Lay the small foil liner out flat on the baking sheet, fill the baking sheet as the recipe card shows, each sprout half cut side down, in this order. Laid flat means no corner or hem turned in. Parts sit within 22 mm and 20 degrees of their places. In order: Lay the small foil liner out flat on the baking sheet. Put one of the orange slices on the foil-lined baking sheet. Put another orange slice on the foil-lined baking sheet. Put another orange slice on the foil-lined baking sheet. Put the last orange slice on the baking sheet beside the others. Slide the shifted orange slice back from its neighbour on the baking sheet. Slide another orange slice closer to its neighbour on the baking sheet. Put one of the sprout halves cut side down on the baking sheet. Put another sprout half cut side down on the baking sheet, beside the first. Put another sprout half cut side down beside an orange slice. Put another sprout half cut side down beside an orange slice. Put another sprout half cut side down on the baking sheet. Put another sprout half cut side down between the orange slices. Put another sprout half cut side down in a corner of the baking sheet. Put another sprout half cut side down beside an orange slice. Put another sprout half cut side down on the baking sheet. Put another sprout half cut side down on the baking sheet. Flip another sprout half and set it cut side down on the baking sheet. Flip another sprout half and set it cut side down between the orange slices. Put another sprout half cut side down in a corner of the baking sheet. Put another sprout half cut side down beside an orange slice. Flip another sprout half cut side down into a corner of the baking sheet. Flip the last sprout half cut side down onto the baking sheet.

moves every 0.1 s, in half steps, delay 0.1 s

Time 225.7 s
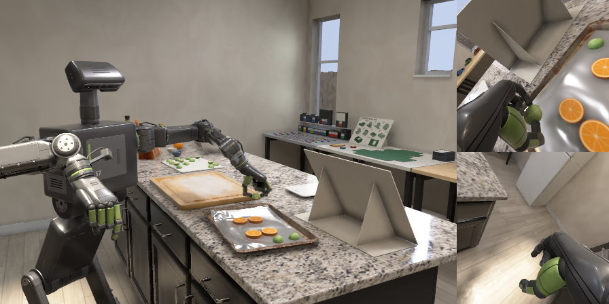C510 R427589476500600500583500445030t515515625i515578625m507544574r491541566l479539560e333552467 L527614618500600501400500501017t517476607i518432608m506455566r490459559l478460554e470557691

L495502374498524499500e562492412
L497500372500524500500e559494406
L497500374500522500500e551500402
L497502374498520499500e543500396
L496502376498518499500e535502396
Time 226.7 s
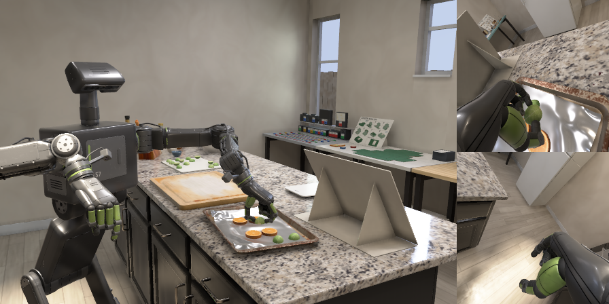C510 R427590475500600500583500445030t515515625i515578625m507544574r491541566l479539560e333552467 L526617557500600501405500531017t517476607i518432608m506455566r490459559l478460554e494556643

L499498496
hold
hold
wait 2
L499498504
L500498506
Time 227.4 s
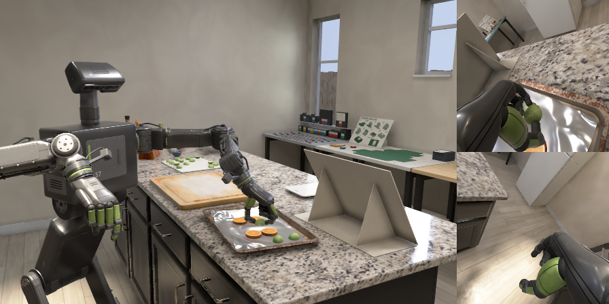C510 R427590476500600500583500445030t515515625i515578625m507544574r491541566l479539560e333552467 L526617556500600500405500531017t517476607i518432608m506455566r490459559l478460554e494556640

hold
hold
L499498502
hold
L498506501
L499522496
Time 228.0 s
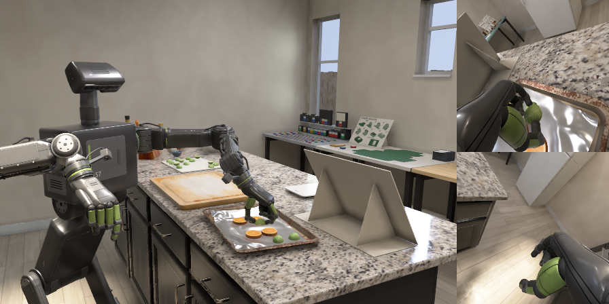C510 R427590476500600500583500445030t515515625i515578625m507544574r491541566l479539560e333552467 L526617556500600500405500531017t517476607i518432608m506455566r490459559l478460554e494556641

L498540492
L499554496
L499556498
L498544501
L499524502t500499499i500503499
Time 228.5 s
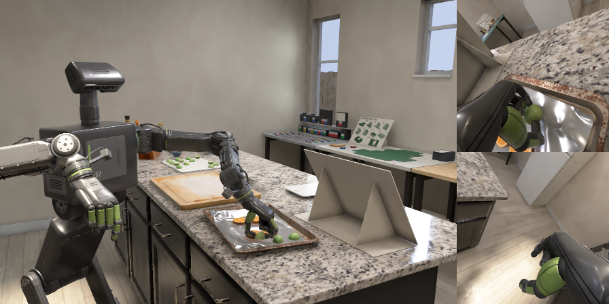C510 R427590476500600500583500445030t515515625i515578625m507544574r491541566l479539560e333552467 L526630555500600500405500531017t517476607i518432608m506455566r490459559l478460554e494562638

L499508502t500499500i500501500
Lt500502500i500498500
L499498502t500504500i500496500
Lt498508501i499492500m500500502r500500501l500500501
Lt499505500m500501505r500501503l500500502
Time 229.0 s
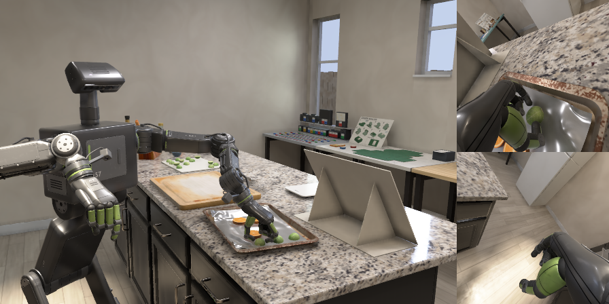C510 R427590476500600500583500445030t515515625i515578625m507544574r491541566l479539560e333552467 L526632555500600500405500531021t517479607i517430608m506455566r490459559l478460554e494564638

Lr500502503l500500503
Lt500499499m500501505r500502503
L499490502m500500503r500500502e501492496
L499474502m500500503r500500502l500500502e501484498
L499454502r500500502e501476504
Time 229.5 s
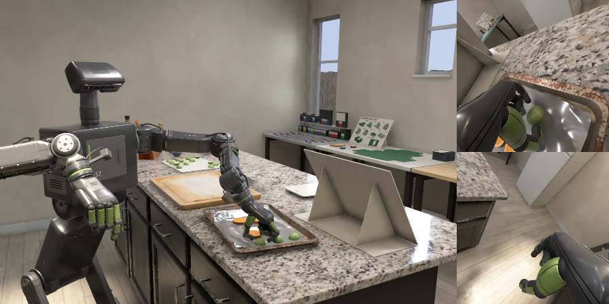C510 R427589476500600500583500445030t515515625i515578625m507544574r491541566l479539560e333552467 L526630555500600500405500531026t516482607i516424608m506457573r490461563l478460557e494564638

L499434502e502468506
L499424502r500499502l501501502
L497430503
L498440501
L499460502
